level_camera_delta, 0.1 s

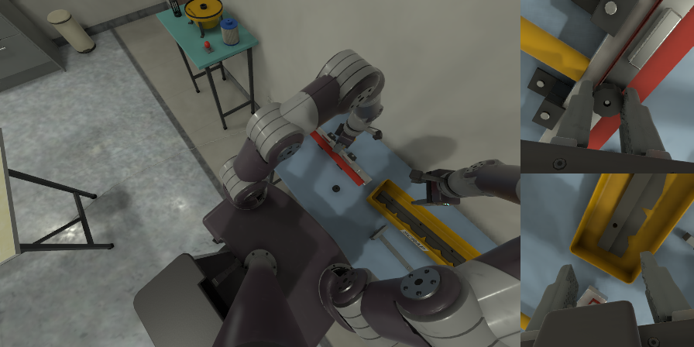R 535 571 164, 16 98 14, -18 17 -97, 65. L 336 651 389, 0 100 0, -53 0 -85, 28. Base. Camera 734, 0 93 38, 100 0 0

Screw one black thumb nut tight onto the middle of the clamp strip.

L500500499500504500490 B500500500
